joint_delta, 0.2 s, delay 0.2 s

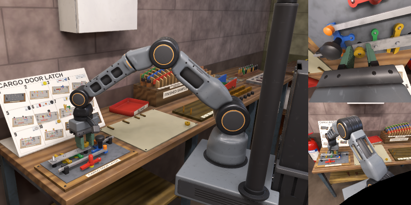R joints -19 43 84 0 54 -144, 558 176 52, -1 0 -100, 28 96 0, 33. Torso joints 510. Base. Camera -83 941 562, 40 -86 -33, -90 -43 3

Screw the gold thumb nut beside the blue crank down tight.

R500499500500501505467 B500500500
